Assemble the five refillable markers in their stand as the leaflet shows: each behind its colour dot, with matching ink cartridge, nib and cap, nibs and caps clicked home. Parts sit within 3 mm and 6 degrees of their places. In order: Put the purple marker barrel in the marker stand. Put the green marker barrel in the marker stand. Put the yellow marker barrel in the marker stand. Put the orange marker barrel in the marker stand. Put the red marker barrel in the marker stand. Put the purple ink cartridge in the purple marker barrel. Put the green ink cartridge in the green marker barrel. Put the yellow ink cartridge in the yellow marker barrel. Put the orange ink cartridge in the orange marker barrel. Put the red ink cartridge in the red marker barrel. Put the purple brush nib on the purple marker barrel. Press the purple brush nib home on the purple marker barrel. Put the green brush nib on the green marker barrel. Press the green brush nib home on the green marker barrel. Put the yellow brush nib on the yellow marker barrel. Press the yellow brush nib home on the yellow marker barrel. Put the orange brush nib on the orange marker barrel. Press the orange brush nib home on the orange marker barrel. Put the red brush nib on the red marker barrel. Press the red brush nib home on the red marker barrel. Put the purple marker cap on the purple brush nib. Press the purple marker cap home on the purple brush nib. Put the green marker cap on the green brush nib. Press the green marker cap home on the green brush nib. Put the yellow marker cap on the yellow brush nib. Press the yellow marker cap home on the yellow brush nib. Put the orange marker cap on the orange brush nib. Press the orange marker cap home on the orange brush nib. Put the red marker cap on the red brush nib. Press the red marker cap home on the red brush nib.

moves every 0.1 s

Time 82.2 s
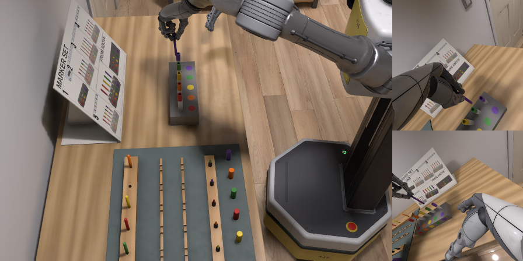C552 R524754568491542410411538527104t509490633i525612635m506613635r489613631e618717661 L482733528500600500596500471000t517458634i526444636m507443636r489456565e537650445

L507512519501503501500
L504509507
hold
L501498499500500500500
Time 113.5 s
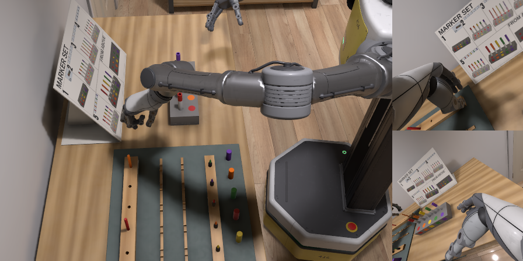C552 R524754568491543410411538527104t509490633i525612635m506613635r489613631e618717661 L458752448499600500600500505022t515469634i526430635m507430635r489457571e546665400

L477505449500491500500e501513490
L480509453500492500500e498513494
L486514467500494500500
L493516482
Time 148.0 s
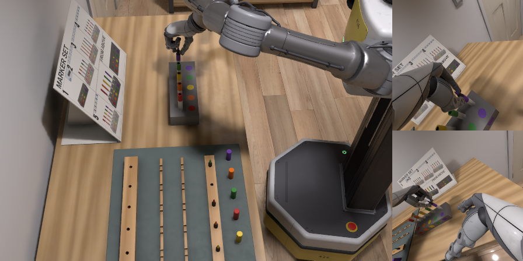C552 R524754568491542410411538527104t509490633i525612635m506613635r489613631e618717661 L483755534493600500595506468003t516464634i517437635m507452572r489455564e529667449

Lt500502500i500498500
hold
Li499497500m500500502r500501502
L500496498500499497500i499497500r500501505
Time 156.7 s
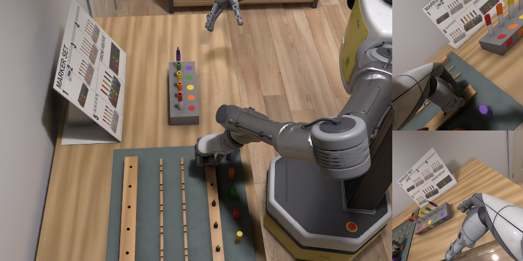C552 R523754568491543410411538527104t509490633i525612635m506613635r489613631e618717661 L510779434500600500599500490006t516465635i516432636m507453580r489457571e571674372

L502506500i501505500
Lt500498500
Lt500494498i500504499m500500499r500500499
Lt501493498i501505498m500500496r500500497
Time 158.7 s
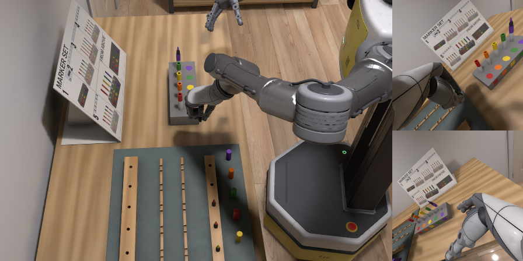C552 R523754568491543410411538527104t509490633i525612635m506613635r489613631e618717661 L502753461500600499598500482000t517460635i517436635m507452572r489455564e561663384

L487481550501503500500e470488539
L487485551500504500500e470492541
L486489552500504501500t500494498r500500499e470494543
L486493552501504501500e472497544
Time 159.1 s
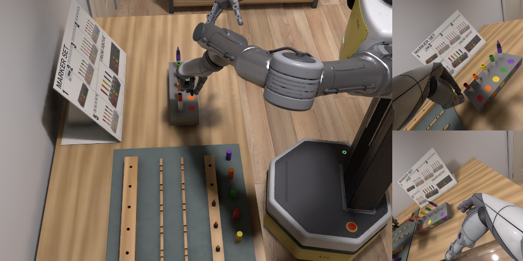C552 R523754568491543410411538527104t509490633i525612635m506613635r489613631e618717661 L495747483500600499597500478000t517460635i517436635m507452572r489455564e548658401

L487496553501504501500
L487499552501504501500t500495498
L486499552501503501500t500495498
L486500551501503501500t500494498
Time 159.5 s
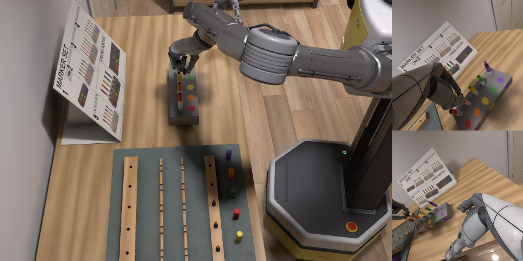C552 R523754568491543410411538527104t509490633i525612635m506613635r489613631e618717661 L489747505500600499596500473000t517461634i517437635m507452572r489455563e538659419

L487501550501504501500t500494498
L488504545t500494499e485511543
L491508532501502501500t500494499e490509533
L495511518t500494498e493509520
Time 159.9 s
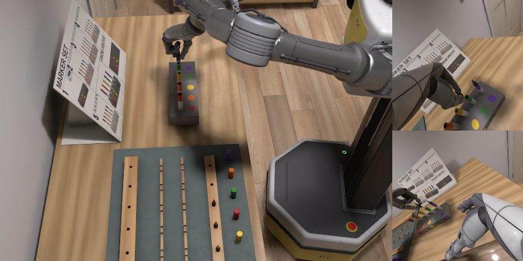C552 R523754569491542410411538527104t509490633i525612635m506613635r489613631e618717661 L484749522500600499595500469000t517461635i517436635m507452572r489455563e532662436

L498508505501501501500t500494498
Lt500494498
Lt500494498
L501499499t500494498
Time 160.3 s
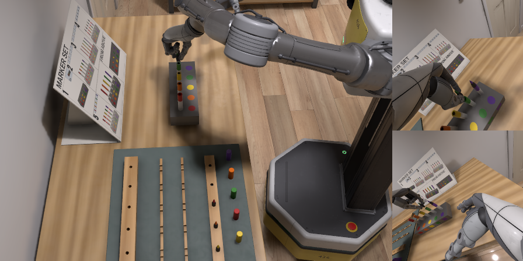C552 R524754568491543410411538527104t509490633i525612635m506613635r489613631e618717661 L483751522500600500595500469000t517460634i517436635m507452572r489455563e531664438

Lt500494498
Lt500494499
Lt500494499
Lt500494498
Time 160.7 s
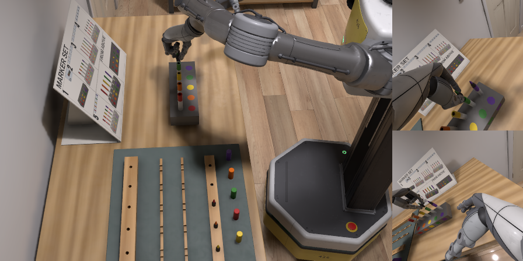C552 R524754568491542410411538527104t509490633i525612635m506613635r489613631e618717661 L483751522500600500595500469000t517460635i517436635m507452572r489455563e531664438

Lt500494498
Lt500494498
Lt499494498
Lt499494498
Lt499494498
L501499498t499494498
L502499497t499494498
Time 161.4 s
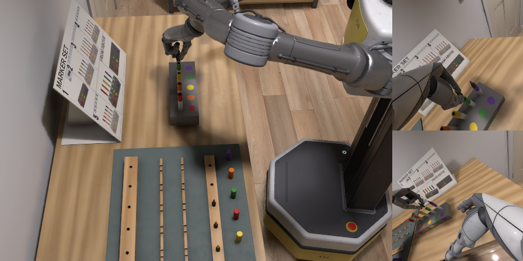C552 R524754568491542410411538527104t509490633i525612635m506613635r489613631e618717661 L483751522499600500595501469000t517460634i517436635m507452572r489455563e531664438

Lt499494498
Lt499494498
Lt499494499
Lt499494499
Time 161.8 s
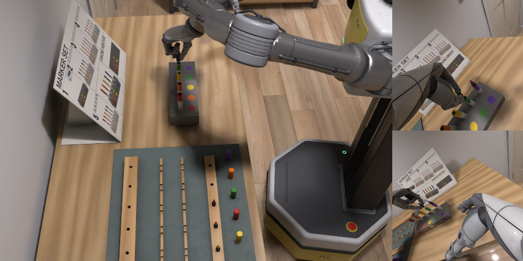C552 R524754568491542410411538527104t509490633i525612635m506613635r489613631e618717661 L484751522499600500595501469000t517461634i517436635m507452572r489455563e531663437

L502501498501500502500t499494498
L504503497502500504500t499494498
L504504497503500505500t499494498
L503505498t499494498
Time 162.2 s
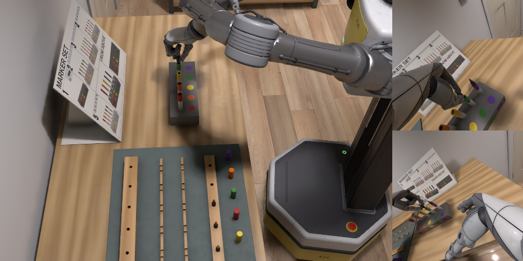C552 R524754568491542410411538527104t509490633i525612635m506613635r489613631e618717661 L484752522495600502595505469000t517460634i517436635m507452572r489455563e531663437

L502505498t499494498
L501505499t499494498
L501504499t499494498
L501503499t499494498
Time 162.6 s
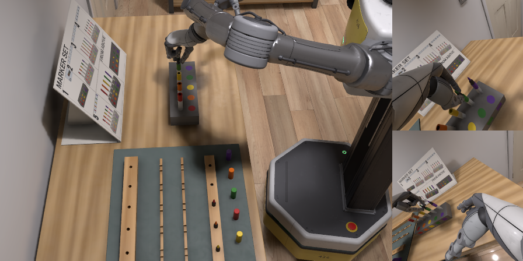C552 R523754568491542410411538527104t509490633i525612635m506613635r489613631e618717661 L484754522494600503595506469000t517460634i517436635m507452572r489455563e531664437

Lt499494498
Lt499494498
Lt499494498
Lt499494498
Lt499494499
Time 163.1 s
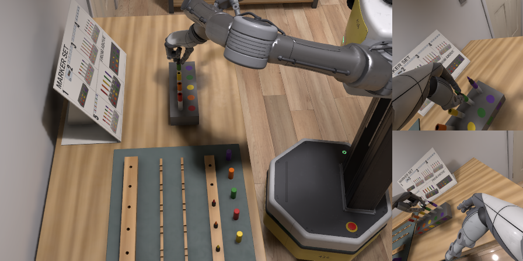C552 R524754568491543410411538527104t509490633i525612635m506613635r489613631e618717661 L484755522494600503595506469000t517460634i517436635m507452572r489455563e531665437

Lt499490497i501509497
L501501499t500485495i502514496m500500499r500500499
Lt500493498i501507498
Lt500501500i500499500m500500501r500500501
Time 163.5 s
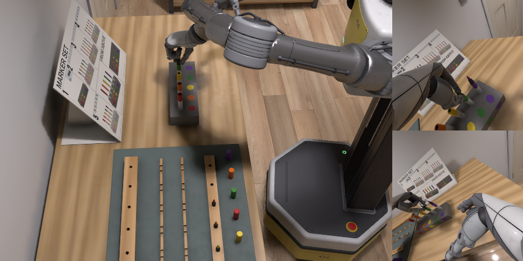C552 R524754568491543410411538527104t509490633i525612635m506613635r489613631e618717661 L484755522494600503595506469000t517460634i517437635m507452571r489455563e530665437

Lm500500501r500500501
Lt500501500i500499500
Lt500501500i500499500
Lt500502500i500498500
Li500498500
Lt500503500m500500501r500501501
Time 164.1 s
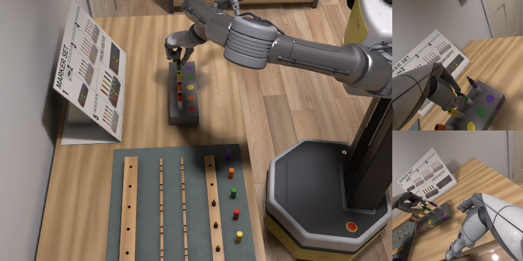C552 R524754568491542410411538527104t509490633i525612635m506613635r489613631e618717661 L484755522494600503595506469004t516463634i517434635m507452572r489455564e530665437

Lm500500502r500501504
Lt499502500m500500502r500501506
L500498498499500498500m500500502r500501505
L498494499498500495500t500501500i499500500m500500502r500500503
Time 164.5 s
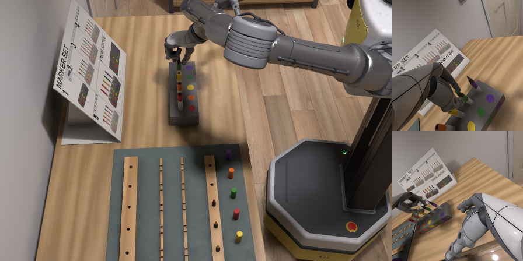C552 R524754568491542410411538527104t509490633i525612635m506613635r489613631e618717661 L484755521496600502595504469006t516466634i517433635m507453575r489457570e530665437

L497492500498500495500t501496500i500502500m500500506r500500502
L499494500499500497500t501495500i500504500
Lt501495500
Lt500497500i500504500
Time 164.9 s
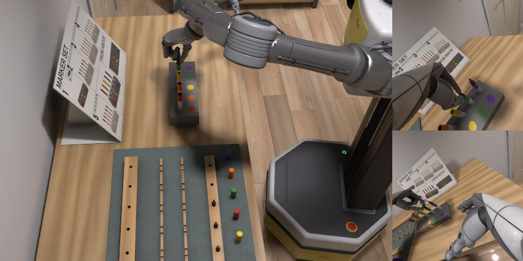C552 R524754568491542410411538527104t509490633i525612635m506613635r489613631e618717661 L484753522500600500595500469000t517461634i517436635m507453580r489456571e530665437

Lt500498499i500502499
Lt500492497i501508497m500500498r500500498
Lt501486495i502512495m500500496r500500497
Lt501485495i502513496r500500497
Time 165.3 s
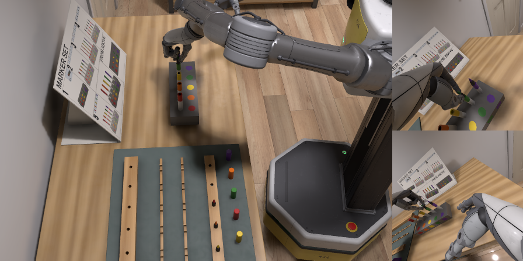C552 R524754568491543410411538527104t509490633i525612635m506613635r489613631e618717661 L484753522500600500595500469000t517459634i517439634m507452577r489456569e531665437

L501501499t501486495m500500497r500500497
L501502499t501487495m500500497r500500497
L501504499t501486495i502513495m500500497r500500497
L501506499t501486495m500500497r500499497
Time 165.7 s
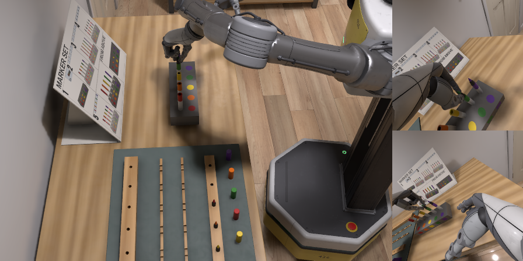C552 R524754568491543410411538527104t509490633i525612635m506613635r489613631e618717661 L484754522500600501595500469000t517459634i517439635m507452574r489456565e530665438

L501508498t501486495m500500497r500499497
L501510498t501486495m500500497r500499497
L501510498t501486495m500500497r500499497
L501510498t501486495m500500497
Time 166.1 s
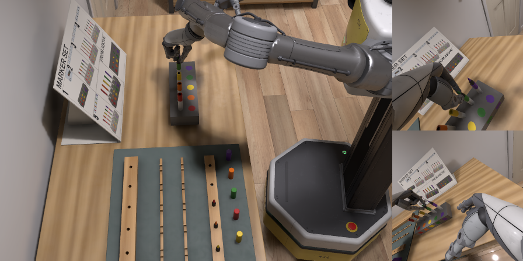C552 R524754568491542410411538527104t509490633i525612635m506613635r489613631e618717661 L484754522500600501595501469000t517459634i517439635m507452570r489455561e530666438

L501507498t501486495m500499497r500499499
L501503498t501486495r500499499
L501499498t501486495
L501495498t501486495
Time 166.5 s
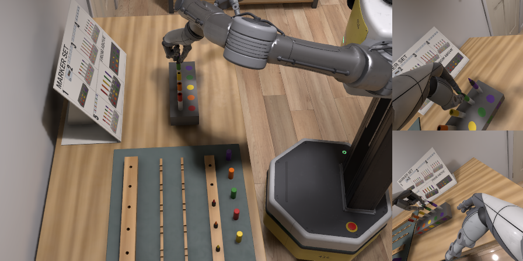C552 R523754568491542410412538527104t509490633i525612635m506613635r489613631e618717661 L483754522500600501595500469000t517459633i517439635m507451568r489454560e530665437

L501494498t501486495
Lt501486495
L502497499t501486495
Lt501486495
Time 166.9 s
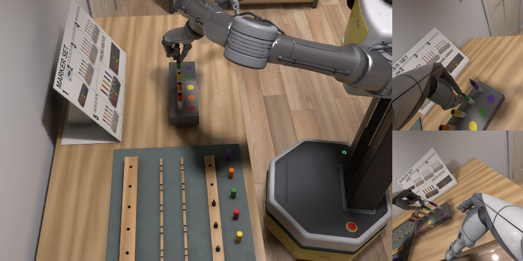C552 R524754568491543410411538527104t509490633i525612635m506613635r489613631e618717661 L484753522500600500595500469000t517459634i517439635m507451568r489454560e531665437

Lt501486495
Lt501486495
L501500499t501486495
L501502499t501486495
L501503499t500493498i501506498e499501504
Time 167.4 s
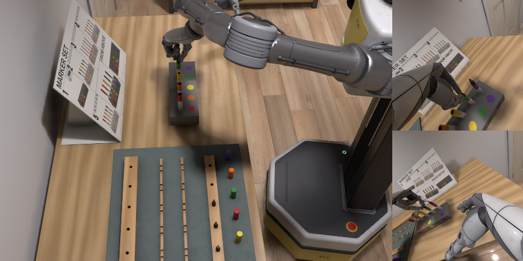C552 R524754568491543410411538527104t509490633i525612635m506613635r489613631e618717661 L484753522500600500595500469000t517459634i517439635m507451568r489454560e530665437

Lt500501500i500501500
Li500499500
hold
Lt500500499i500499500
Lt500501500i500499500
Lt499504500i499496500
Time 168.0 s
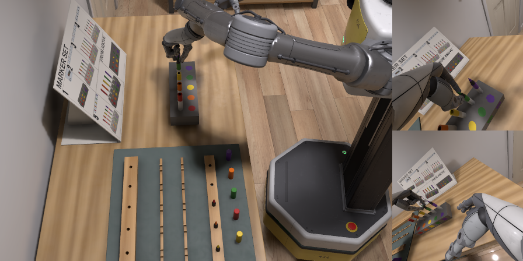C552 R524754568491543410411538527104t509490633i525612635m506613635r489613631e618717661 L484754522500600500595500469001t517461633i517437635m507451568r489454560e531664438

Lt499503500
Lt499503500m500501503r500501503
Lt500503500i500498500m500501505r500501506
L501495498m499501508r500501506
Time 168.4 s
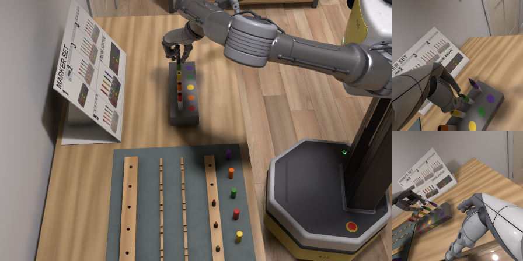C552 R524754568491542410411538527104t509490633i525612635m506613635r489613631e618717661 L484754522500600500595500469006t516465634i517433635m507452570r489455563e531664438

L501486498t500502501i500499501m499500505r500501506
L502477495m500499504r500501505
L503471489500499500500m500500502r500501504
L505475476500497500500m500500502
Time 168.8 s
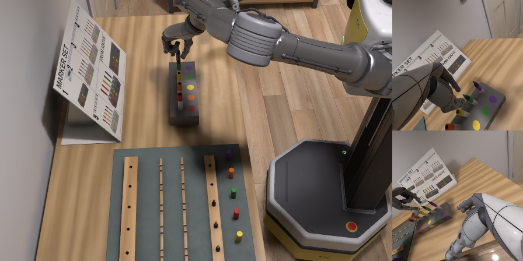C552 R523754568491542410411538527104t509490633i525612635m506613635r489613631e618717661 L484746520500600500595500469009t516467634i517432636m507452576r489456570e533660435

L508486460500494500500m500500502
L510496449500493500500m500500502
L511499443500493500500i500500499m500500502e517494459
L511500441500493499500e519496458
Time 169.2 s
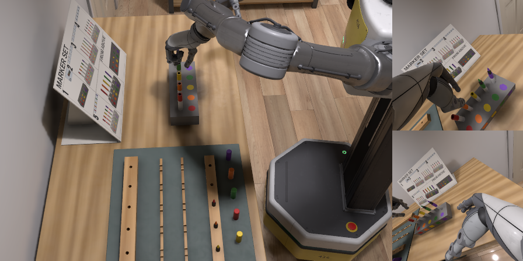C552 R523754568491542410411538527104t509490633i525612635m506613635r489613631e618717661 L488742501499600501597501478009t516467635i517432636m507452579r489456571e539656419

L511500441499492499500m500501502e521498457
L511500441499492499500e523500457
L511501441499492499500e525502458
L511503441500492500500e527504458
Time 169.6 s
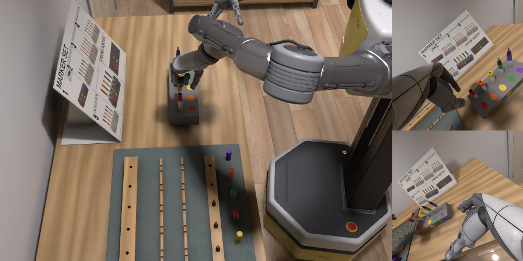C552 R524754568491542410411538527104t509490633i525612635m506613635r489613631e618717661 L492742478500600501599500488008t516467635i517432635m507453581r489456571e550656401

L511505441500492500500e529507460
L511507441499492499500e529510462
L511508441499492499500e531511464
L511510442499492499500e532511466
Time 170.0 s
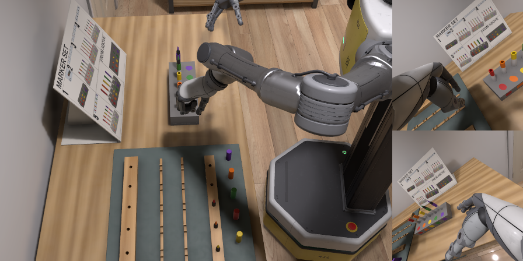C552 R524754568491543410411538527104t509490633i525612635m506613635r489613631e618717661 L497745453500600501600500500008t516467635i517432635m507453581r489456571e564659384

L511511443499492500500e533513468
L511512444499492500500e534514470
L511512444500493500500e535514473
L511512443500493500500
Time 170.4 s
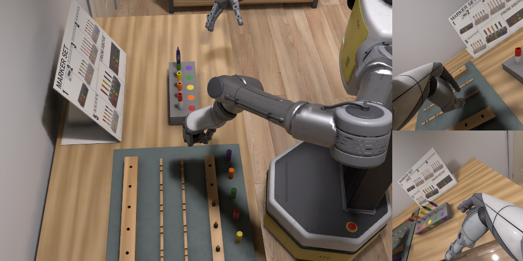C552 R524754568491543410411538527104t509490633i525612635m506613635r489613631e618717661 L502750430500600501599500511008t516467635i517432635m507453581r489456571e579665371

L511512443500492500500
L511512443499492500500
L511512444499492500500
L511511444499492500500
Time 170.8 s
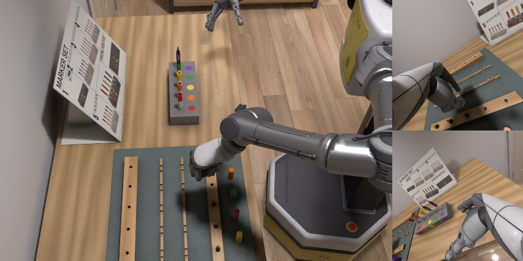C552 R524754568491543410411538527104t509490633i525612635m506613635r489613631e618717661 L506756407500600500598500521008t516467635i517432635m507453581r489456571e595671362

L511511444500492500500
L511512444500492500500
L511512444500492500500
L510513445499493500500
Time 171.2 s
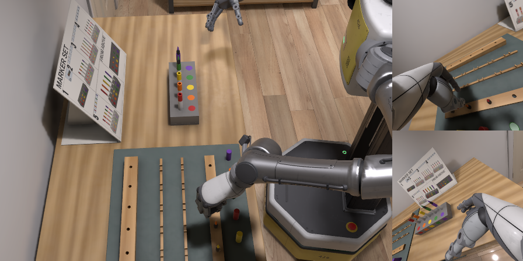C552 R524754568491543410411538527104t509490633i525612635m506613635r489613631e618717661 L511761383500600501595500532008t516467635i517432635m507453581r489456571e609676359

L510517448499493500500
L508520459500494500500
L506520475
L503515489499498500500
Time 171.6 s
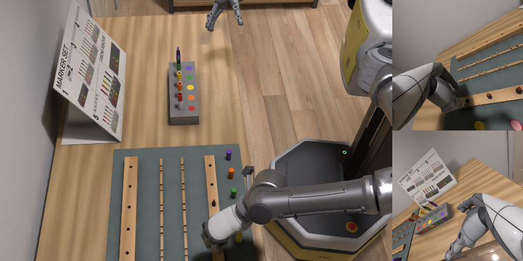C552 R524754568491543410411538527104t509490633i525612635m506613635r489613631e618717661 L514769366500600501592499539008t516467635i517432635m507453581r489456571e612677358

L502507497
hold
hold
hold
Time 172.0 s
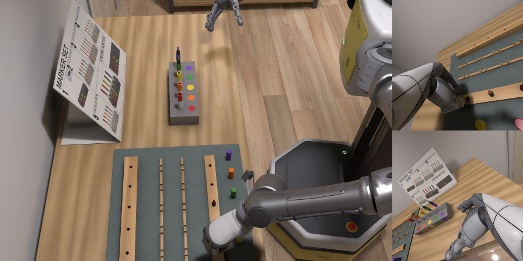C552 R524754568491543410411538527104t509490633i525612635m506613635r489613631e618717661 L515771365500600500591500540008t516467635i517432635m507453581r489456571e611677358

hold
hold
L500499502
L500499503
hold
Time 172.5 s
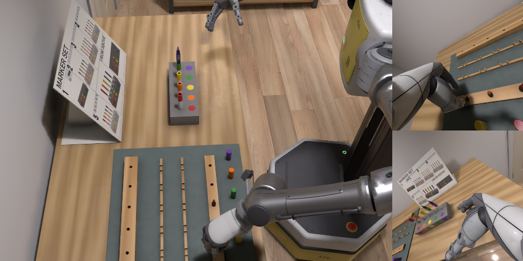C552 R523754568491543410411538527104t509490633i525612635m506613635r489613631e618717661 L514771366500600500591500540008t516467635i517432635m507453581r489456571e611677358

hold
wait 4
L501506501500500501500
L500514501
L500518502
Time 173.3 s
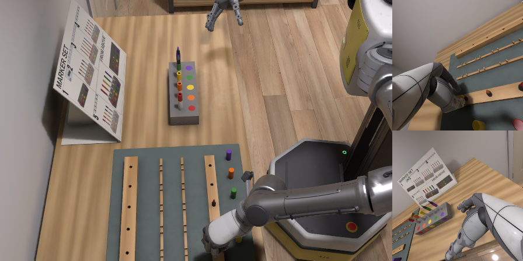C552 R524754568491543410411538527104t509490633i525612635m506613635r489613631e618717661 L514774366500600500592500540008t516467635i517432635m507453581r489456571e609677359

L501518501t500497500
L502512500t501494500i500503501
L501505500
Lt501496500i500504500
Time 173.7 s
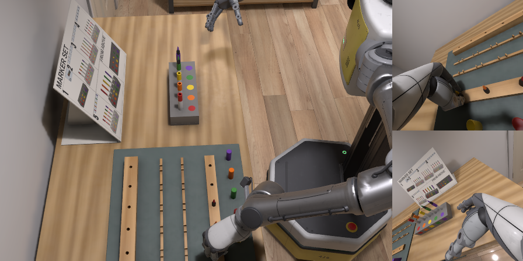C552 R523754568491543410411538527104t509490633i525612635m506613635r489613631e618717661 L514779366500600500591500540003t516463635i517434636m507453581r489456571e605677359

Lt500498499i500503499m500500499
Lt501494498i501505498m500500497r500500498
Li501505498m500500496r500500497
L501499500r500500497
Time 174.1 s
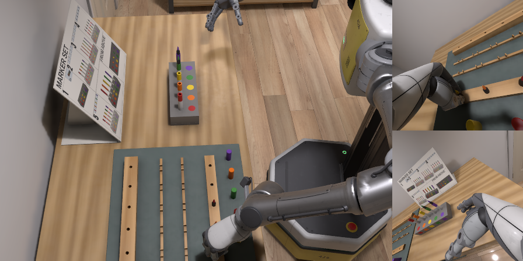C552 R523754568491543410411538527104t509490633i525612635m506613635r489613631e618717661 L514780366500600500591500540000t517461634i517437635m507453578r489456569e605677359

Lm500500497r500500497
Lm500500497r500500497
Lm500500497r500500497
L501498500m500500497r500499498
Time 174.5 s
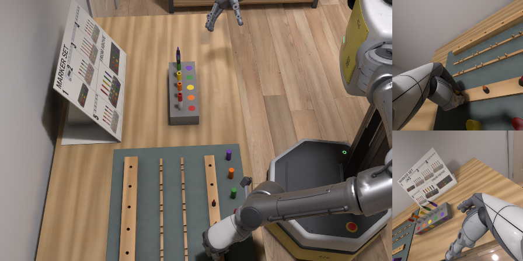C552 R524754568491543410411538527104t509490633i525612635m506613635r489613631e618717661 L514780366500600500591500540000t517461634i517437635m507453574r489456565e605677359

L501491500
L501482502
L500473509500502500500
L498469518500503500500
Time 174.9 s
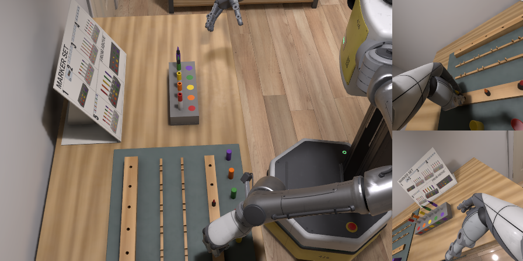C552 R523754568491543410411538527104t509490633i525612635m506613635r489613631e618717661 L514773367500600500592500540000t517461634i517437635m507453572r489455564e609676359

L494471533500505500500
L492477547500507500500
L490483555500508500500
L490487556501508500500
